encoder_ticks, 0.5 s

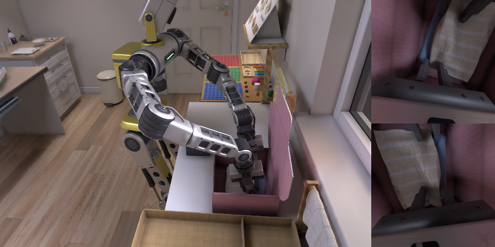R joints 86 54 -117 83 -82 44 -76, 505 -303 60, 19 20 -96, 96 18 23, 36. L joints 67 -22 -92 38 63 -61 -16, 499 -187 59, 26 -20 -95, -96 -18 -22, 23. Torso joints 435. Base. Camera 534 -1022 810, -29 78 -55, 95 31 -6
3025,2660,717,2996,1112,2550,1183,36,2813,1800,1003,2480,2761,1358,1871,23,435,0,0,2048

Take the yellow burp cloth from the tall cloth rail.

3035,2648,727,2979,1124,2570,1176,39,2826,1815,1009,2516,2760,1339,1887,26,435,0,0,2048
